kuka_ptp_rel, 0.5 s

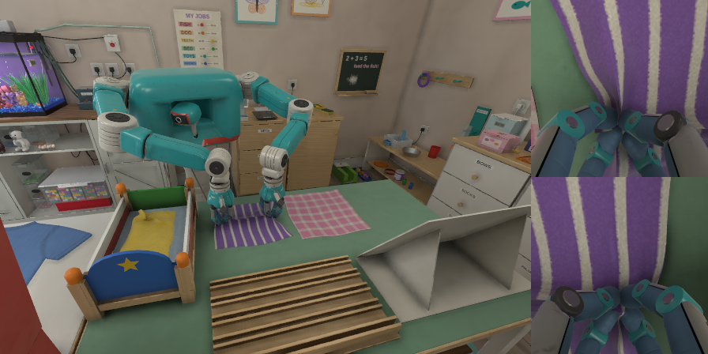R joints 85 16 -86 65 -92 76 32, 499 -22 19, 0 -1 -100, -83 -55 1, 2, tips 0 -8 122, 9 0 122, 0 8 123, -10 0 123. L joints 75 34 -78 72 -97 78 -4, 535 143 18, 0 0 -100, 54 -84 0, 0, tips 0 8 123, 10 0 123, 0 -6 123, -12 0 121. Torso joints 390. Base. Camera 1118 -178 546, -78 39 -50, 44 90 3

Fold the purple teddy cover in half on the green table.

R: PTP_REL {A1 4.04, A2 1.92, A3 2.46, A4 2.81, A5 2.75, A6 3.68, A7 1.45}
R: GRIP(0.0)
L: PTP_REL {A1 3.29, A2 3.63, A3 1.98, A4 4.37, A5 2.76, A6 4.10, A7 1.17}
